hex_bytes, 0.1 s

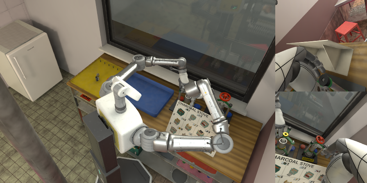R 383 1152 956, 0 100 0, 81 0 58, 104, tips 9 -10 133, 25 112 135, 6 113 135, -11 113 131. L 354 1372 1277, 1 100 0, -25 0 97, 33, tips 15 -26 134, 25 -76 135, 6 -75 135, -11 -44 71. Base. Camera 2407, -1 74 67, 100 1 0

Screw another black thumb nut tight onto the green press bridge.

80080080080080080000080080080080080080080080080080080080080080080080780A644B71800800800800800800800800800800800800800800800
